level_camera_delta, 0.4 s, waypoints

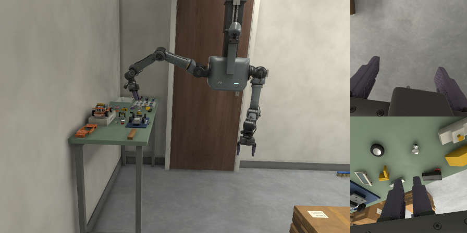R -307 360 1969, 34 92 -18, 37 5 93, 17. L 529 642 1542, 0 100 0, -100 0 6, 94. Base. Camera 1325, 1 25 97, 100 -5 0

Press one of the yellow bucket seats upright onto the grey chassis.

R491533437499513485500 L500500500 B500500500
